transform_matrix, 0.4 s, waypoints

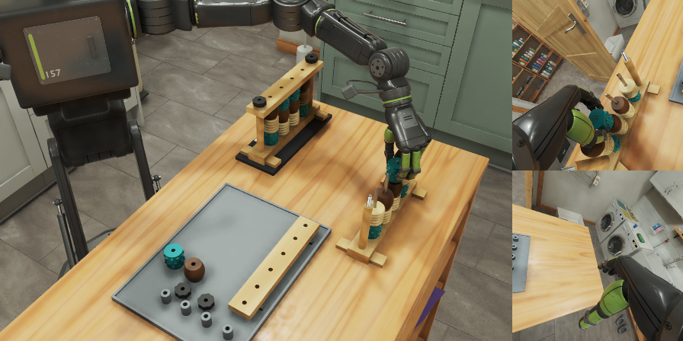R 580 -179 341, 0 0 -100, 100 0 0, 96, tips 15 -12 123, 21 106 124, 4 106 125, -13 107 122, -28 104 102. L 547 607 140, 0 1 -100, -100 -4 0, 35, tips 15 -19 125, 24 -69 125, 7 -69 126, -10 -43 56, -22 -42 51. Base. Camera 1302 27 938, -71 24 -66, 34 94 -2
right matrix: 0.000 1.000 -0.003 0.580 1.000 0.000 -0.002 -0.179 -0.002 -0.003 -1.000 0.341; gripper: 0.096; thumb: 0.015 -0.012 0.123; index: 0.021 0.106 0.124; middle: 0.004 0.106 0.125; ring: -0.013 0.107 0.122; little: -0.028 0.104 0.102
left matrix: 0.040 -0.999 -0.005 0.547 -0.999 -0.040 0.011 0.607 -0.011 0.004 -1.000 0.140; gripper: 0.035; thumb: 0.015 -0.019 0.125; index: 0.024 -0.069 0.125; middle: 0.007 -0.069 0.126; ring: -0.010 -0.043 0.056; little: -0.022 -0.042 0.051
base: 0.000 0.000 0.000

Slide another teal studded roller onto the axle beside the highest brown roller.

right matrix: 0.000 1.000 -0.004 0.580 1.000 0.000 -0.001 -0.179 -0.001 -0.004 -1.000 0.341
left matrix: 0.042 -0.999 -0.004 0.547 -0.999 -0.042 0.011 0.607 -0.011 0.004 -1.000 0.133; gripper: 0.020; thumb: 0.016 -0.032 0.123; index: 0.023 -0.062 0.124; middle: 0.006 -0.062 0.124; ring: -0.010 -0.043 0.055
